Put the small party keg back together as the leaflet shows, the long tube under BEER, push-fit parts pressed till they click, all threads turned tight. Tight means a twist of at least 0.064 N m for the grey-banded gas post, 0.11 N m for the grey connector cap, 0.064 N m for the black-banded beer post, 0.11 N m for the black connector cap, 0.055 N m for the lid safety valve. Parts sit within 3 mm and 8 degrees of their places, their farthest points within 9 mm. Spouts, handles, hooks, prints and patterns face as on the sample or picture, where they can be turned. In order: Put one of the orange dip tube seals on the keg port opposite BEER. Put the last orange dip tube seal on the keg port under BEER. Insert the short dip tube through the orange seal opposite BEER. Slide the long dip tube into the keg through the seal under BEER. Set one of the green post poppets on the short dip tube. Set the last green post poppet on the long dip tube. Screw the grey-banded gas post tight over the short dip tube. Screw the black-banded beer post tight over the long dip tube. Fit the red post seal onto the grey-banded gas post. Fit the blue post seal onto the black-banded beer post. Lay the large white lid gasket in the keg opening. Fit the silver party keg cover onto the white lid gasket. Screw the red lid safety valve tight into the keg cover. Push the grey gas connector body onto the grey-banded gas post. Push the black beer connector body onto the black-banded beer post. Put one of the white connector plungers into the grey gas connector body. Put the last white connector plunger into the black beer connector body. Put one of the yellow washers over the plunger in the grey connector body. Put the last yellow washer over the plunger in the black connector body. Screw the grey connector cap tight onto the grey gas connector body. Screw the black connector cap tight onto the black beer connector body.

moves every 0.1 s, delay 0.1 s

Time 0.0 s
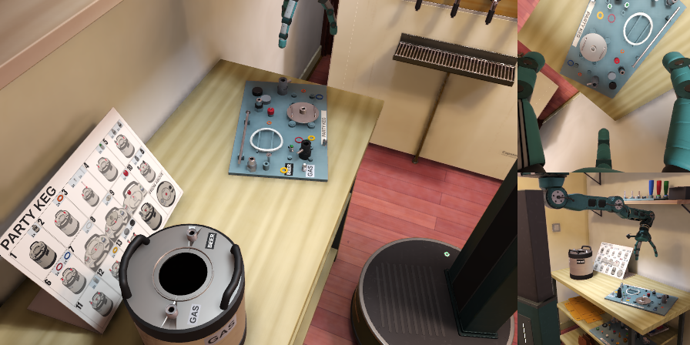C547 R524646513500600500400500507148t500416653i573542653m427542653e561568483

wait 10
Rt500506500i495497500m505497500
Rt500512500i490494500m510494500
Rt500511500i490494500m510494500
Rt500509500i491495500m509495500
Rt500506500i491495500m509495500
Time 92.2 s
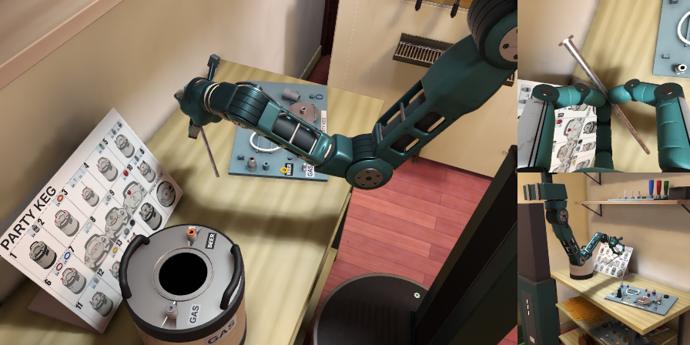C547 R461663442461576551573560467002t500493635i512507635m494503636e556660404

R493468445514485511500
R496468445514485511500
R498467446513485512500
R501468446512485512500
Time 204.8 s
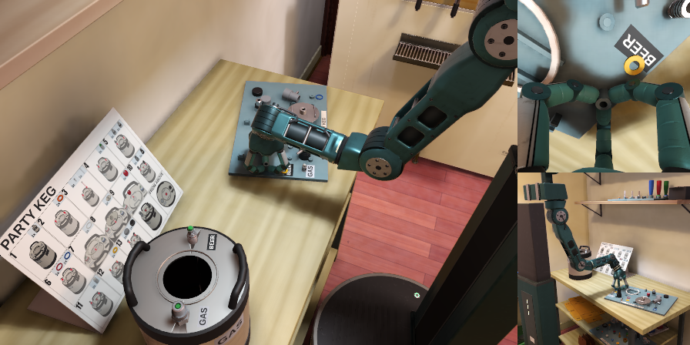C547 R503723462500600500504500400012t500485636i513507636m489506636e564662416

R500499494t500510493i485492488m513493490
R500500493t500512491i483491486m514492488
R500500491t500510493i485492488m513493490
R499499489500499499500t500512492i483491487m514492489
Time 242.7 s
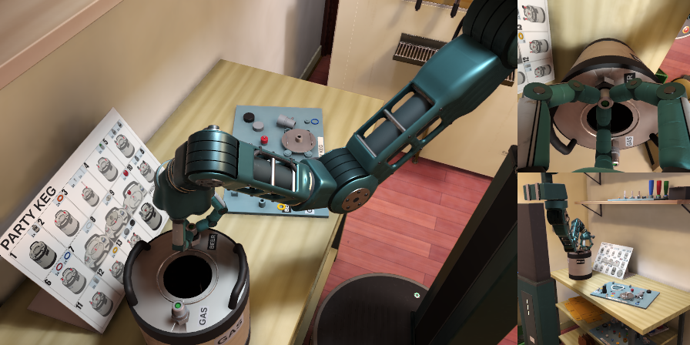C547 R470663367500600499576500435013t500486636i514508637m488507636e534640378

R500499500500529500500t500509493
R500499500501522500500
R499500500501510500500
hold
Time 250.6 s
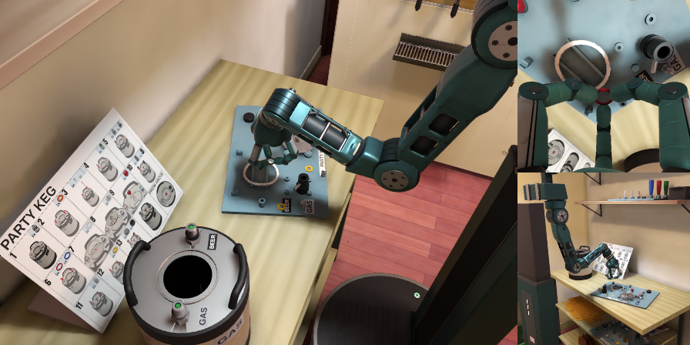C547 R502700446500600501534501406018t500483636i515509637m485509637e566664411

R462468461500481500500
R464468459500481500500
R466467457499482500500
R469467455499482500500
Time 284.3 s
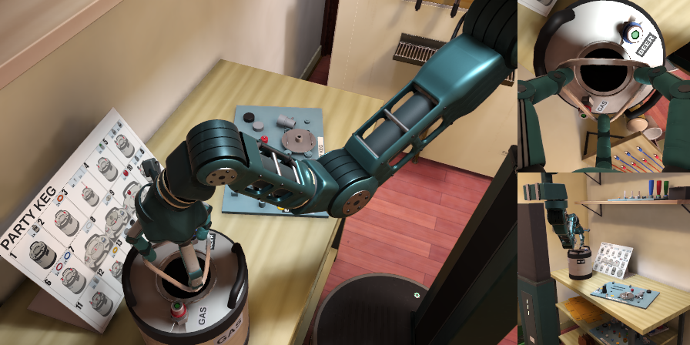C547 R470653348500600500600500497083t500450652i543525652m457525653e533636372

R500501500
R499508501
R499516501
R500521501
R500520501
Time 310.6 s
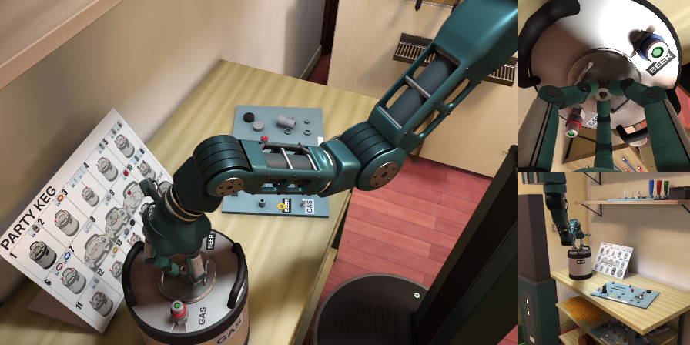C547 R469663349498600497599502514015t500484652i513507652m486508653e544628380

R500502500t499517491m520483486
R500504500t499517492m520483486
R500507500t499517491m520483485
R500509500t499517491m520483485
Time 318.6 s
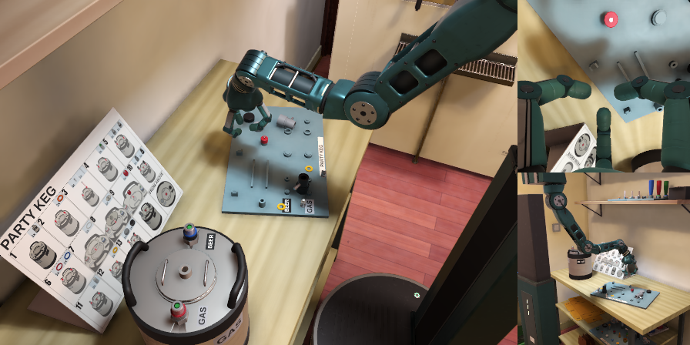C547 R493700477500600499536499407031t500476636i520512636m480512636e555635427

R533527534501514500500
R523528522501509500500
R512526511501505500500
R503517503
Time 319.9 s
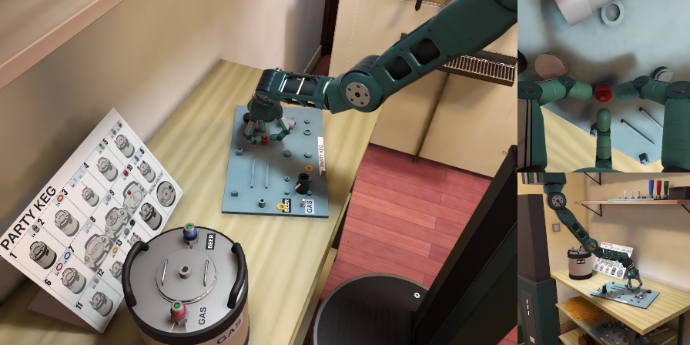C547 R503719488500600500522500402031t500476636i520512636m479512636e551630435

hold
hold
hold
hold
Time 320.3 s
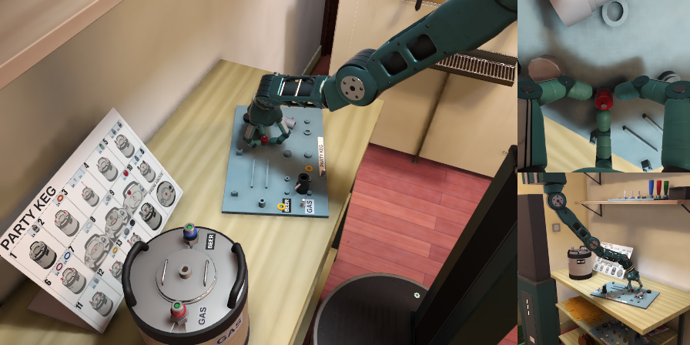C547 R503721488500600500522500402031t500476636i520512636m479512636e551629436

Rt500503500i498499500m502499500
Rt500505500i496498500m504498500
hold
Rt500504500i496498500m504498500
Rt500503500i496498500m504498500
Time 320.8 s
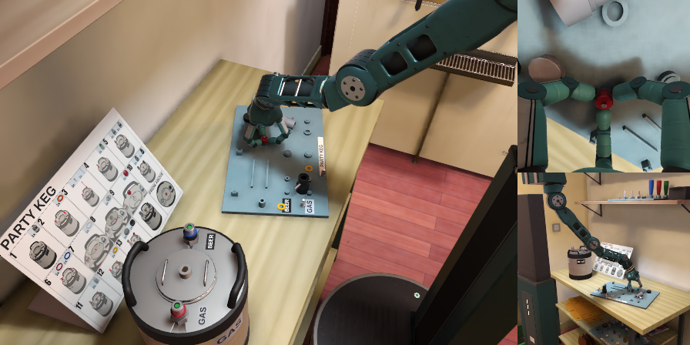C547 R503721488500600500522500402023t500481636i517510636m482510636e551629436

Rt500503500i496498500m504498500
Rt500504500i496498500m501499500
Rt500502498i496498497m504498497
Rt500505495i492495493m509495493
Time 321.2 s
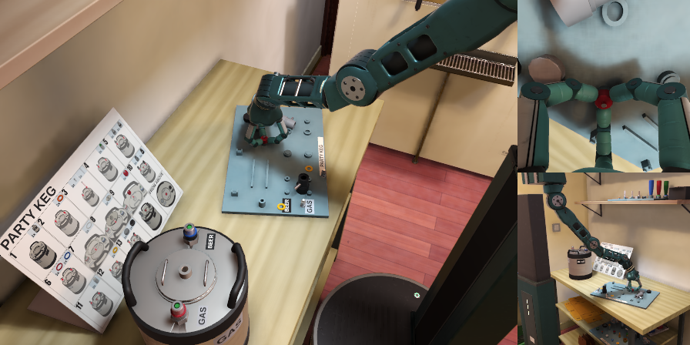C547 R503721488500600500522500402017t500484637i514508637m485509636e551629436

Rt500508493i488493490m513493490
Rm511493492
Rt500507495i489494492
Rt500507496
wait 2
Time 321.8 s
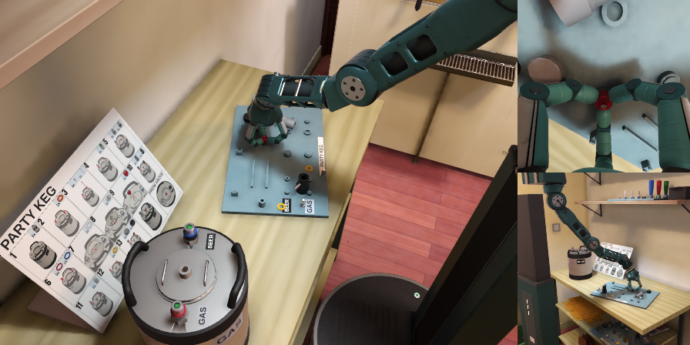C547 R503721488500600500522500402016t500484635i514508635m486508635e551629436

R496488498500499500500
R491476492500497500500
R480470480500492501500
R471471469500487500500
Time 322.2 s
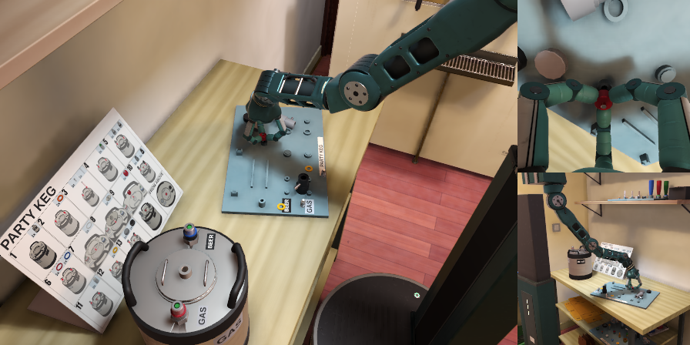C547 R500715486500600500525500403016t500484635i514508635m486508635e554633431

R464471461500484500500
R462471456500482500500
R464472453500482500500
R466471452499482500500
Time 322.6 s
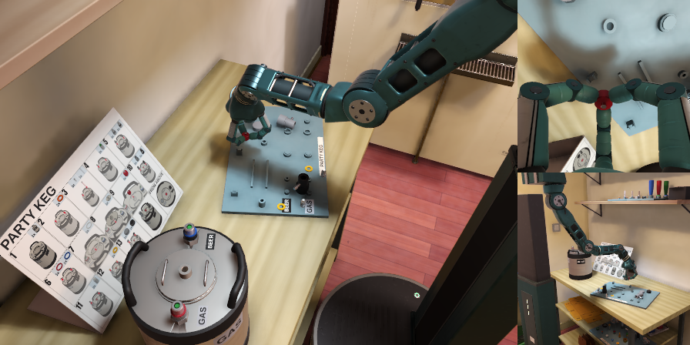C547 R486703469500600501547501411016t500484635i514508635m486508635e552635423

R469471450499483500500
R470470449499483500500
R473471447500482500500
R475470446500482500500
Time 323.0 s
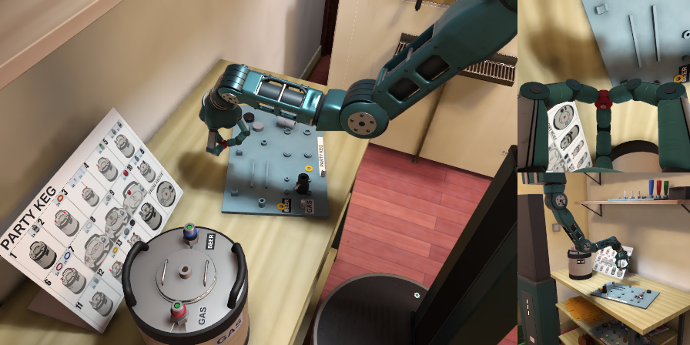C547 R474691448500600500567500426016t500484635i514508635m486508635e548634415

R479471445499483500500
R481470444499483500500
R484471443499483500500
R486471443500483500500
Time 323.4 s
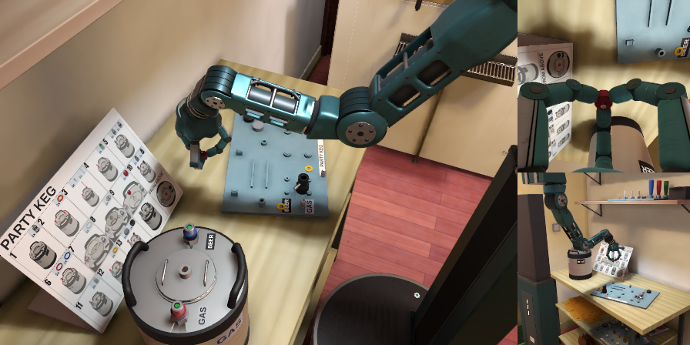C547 R465679425500600501583501444016t500484635i514508635m486508635e545632407

R489471442500483499500
R492470442499483499500
R495470441499483500500
R497471441499483500500
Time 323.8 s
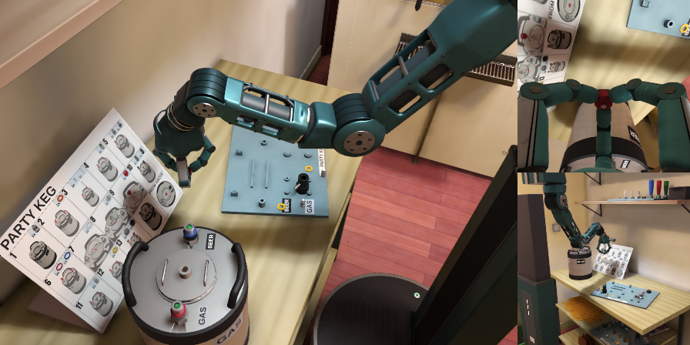C547 R462667402500600501594500466016t500484635i514508635m486508635e541630399

R501472440499483500500
R503474440499483500500
R507481438500482500500
R509487438500482500500
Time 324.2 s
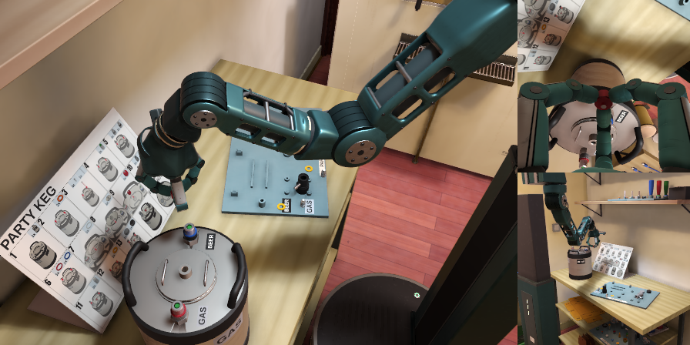C547 R463656377500600500599500490016t500484635i514508635m486508635e538626388

R512494440500483500500
R513499446499485499500
R511506459499488499500
R508510473499492500500
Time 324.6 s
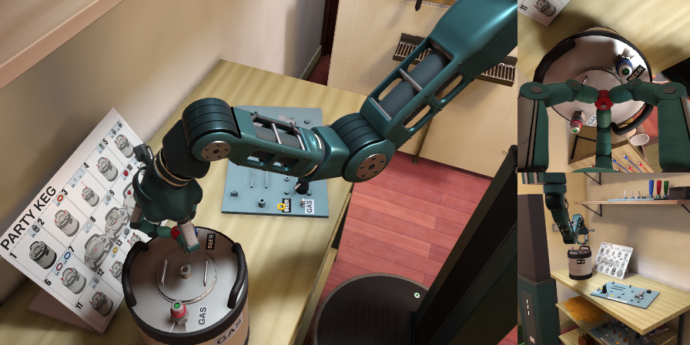C547 R468654353500600501599500513016t500484635i514508635m486508635e540625379

R505508487
hold
hold
hold
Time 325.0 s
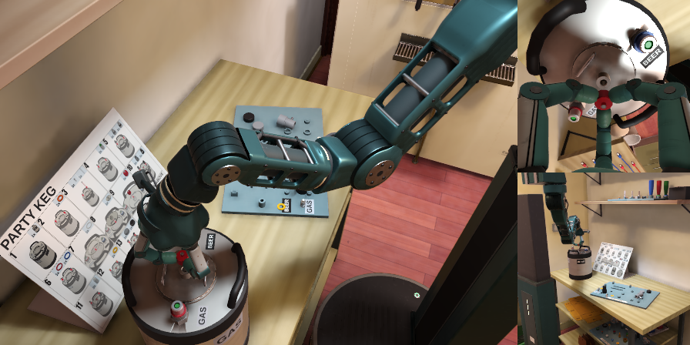C547 R470656348500600500598500518016t500484635i514508635m486508635e541625378

hold
R499509500500499499500
R499517500
R500519501501500499500
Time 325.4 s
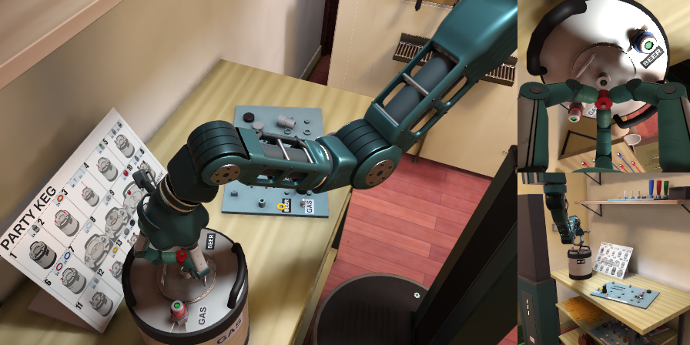C547 R470659348501600500598499519016t500484635i514508635m486508635e541626379

R500513501
R500507500
hold
hold
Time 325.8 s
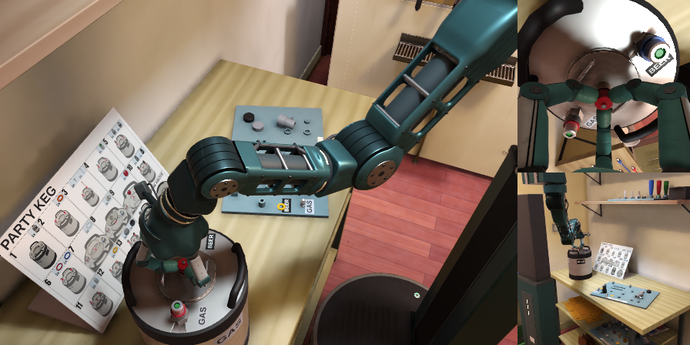C547 R469663348501600501598499518016t500484635i514508635m486508635e542626379

R501501499500525499500t500506497m510494493
R501501499500549499500t500505497i491495493m509494494
R501501499500562500500t500504498i492495494m508495495
R500501498501564501500i492496495m507495496
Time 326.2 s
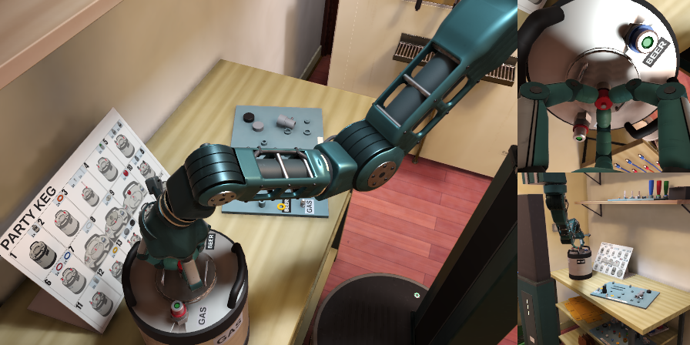C547 R469663348502600500597498476016t500484635i514508635m486508635e540623374

R500501498501564500500t500503499i493496495m507496496
R499501498501560500500m506496496
R499501499501539500500i494497496
R499500499501517500500t500503499
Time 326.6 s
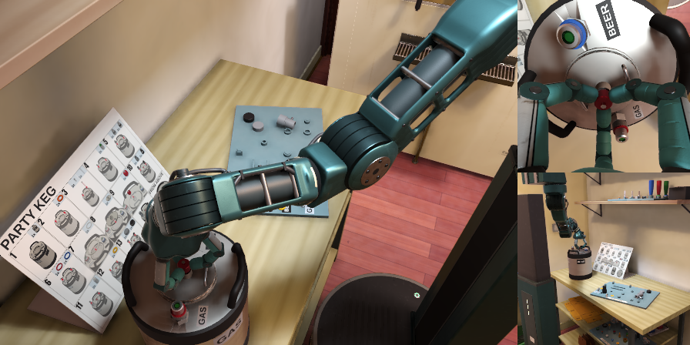C547 R469663348501600499547498411016t500484635i514508635m486508635e532611367

Rm505496497
hold
Rt500502499i495497497m504497498
R499501499500499500500t500501500i498499499m501499499
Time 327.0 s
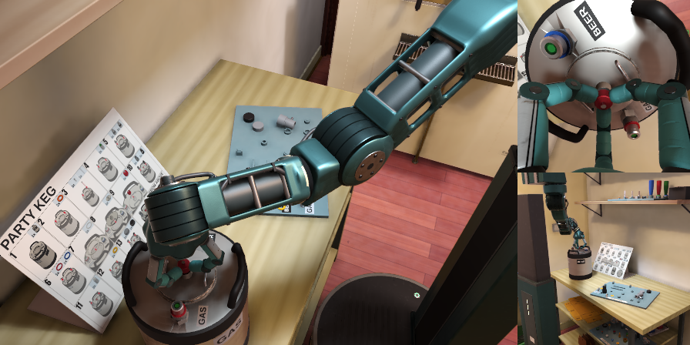C547 R469663348501600499540499409016t500483636i514508635m486508635e532610367

Rt500499500i501500500m499500500
R500501499500498500500t500499500
R499501499500494500500t500498500i501501500m499501500
R499502499500476500500
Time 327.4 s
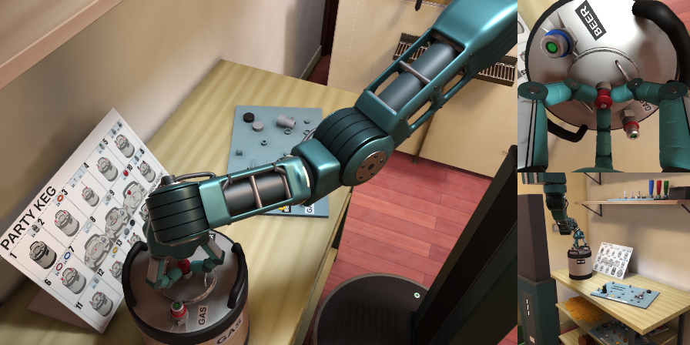C547 R469663348501600499544499410019t500482636i515509635m485509635e533611367

R500501499500456500500
R501501500500445501500
R500501501500443501500
R499501502500443501500
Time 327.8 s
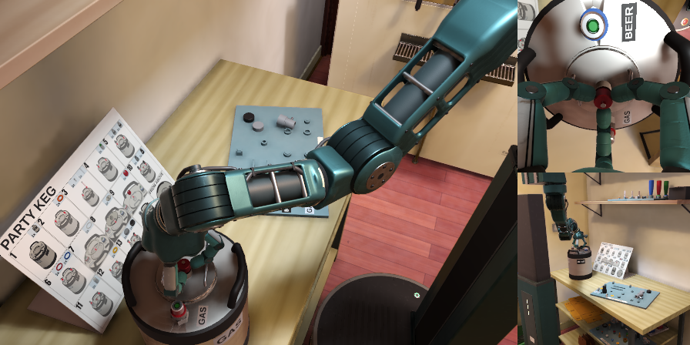C547 R470664348501600500591499459021t500480636i516509635m484509635e540622373

R498501502500447501500
R498500501500465501500
hold
hold
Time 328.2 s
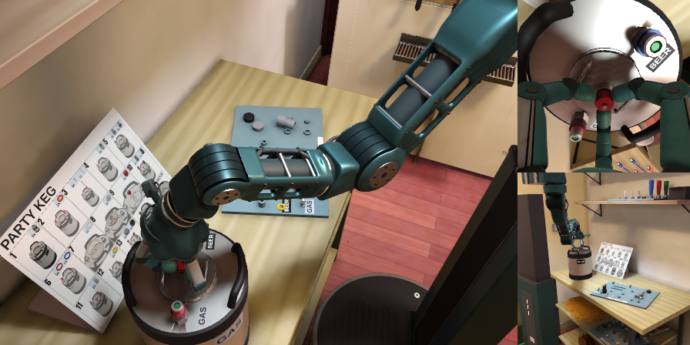C547 R469664348500600500600500509021t500481636i516510636m484509635e543626378

Ri499500499
R501500500
R504501501
R507501502i499499499
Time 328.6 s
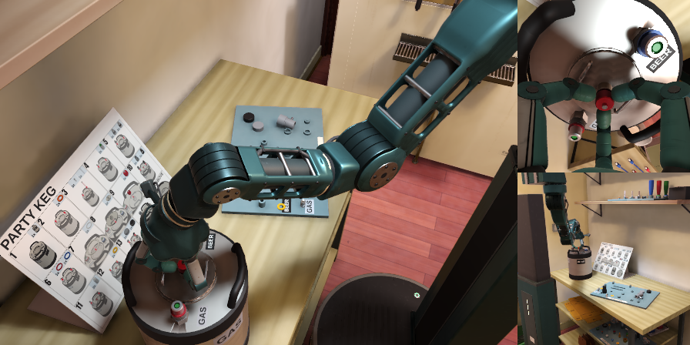C547 R470664348500600500600500508021t500481636i516509635m484509635e543627378

R502500506
R495500508
R490500502t500502499
R489500494m502499499
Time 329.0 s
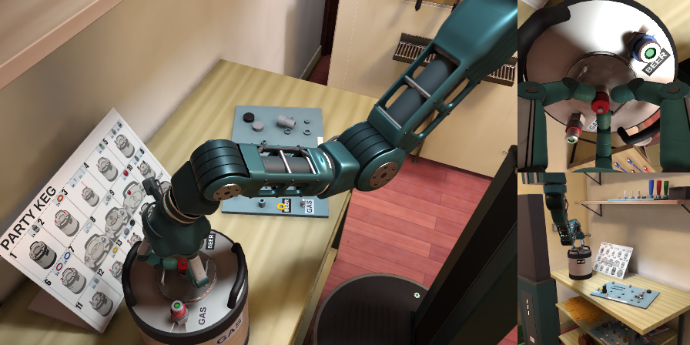C547 R469664350500600500600500508023t500481636i516509635m481511636e542627379

R496501489i500500501
R505501489m504498498
R511501496
R512500504i497498499m501500500
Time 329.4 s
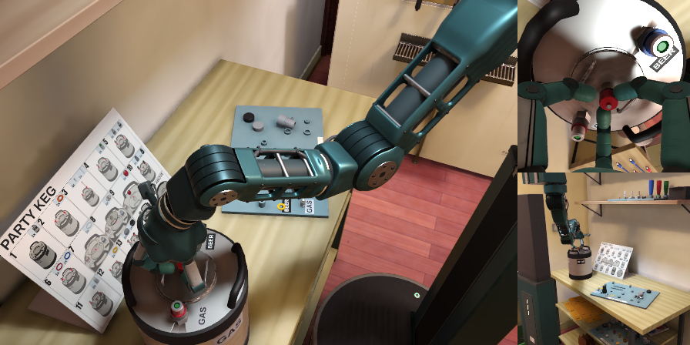C547 R469664347500600500600500508022t500481635i518510636m485509635e543626378

R504501509
R494501511
R489501504t500503499
R489499496
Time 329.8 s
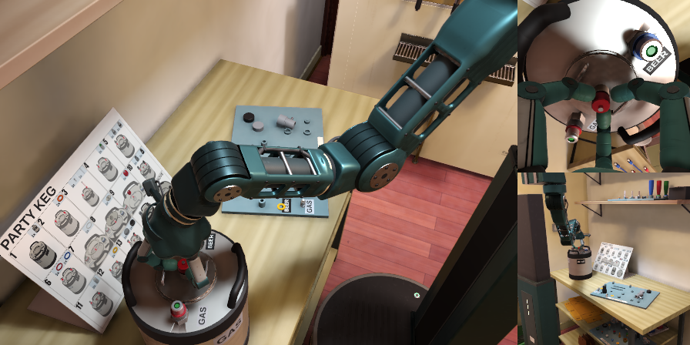C547 R469664349500600500600500508022t500481636i516509635m482510636e542627379

R496500490
R505501489
R511500495m502499499
R512500504
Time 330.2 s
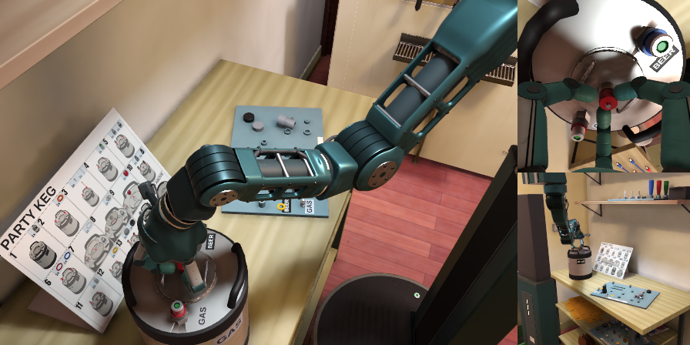C547 R470664347500600500600500508022t500482636i518510636m484509635e543626378

R503501510i497498498
R494501512i499499499
R489501504
R489500495
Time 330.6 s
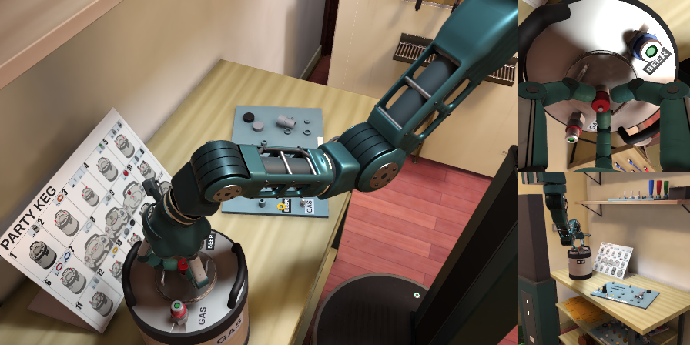C547 R469664349500600500600500508022t500481636i515509635m482510636e542627379

R496500490
R505500489
R511500496
R511501504
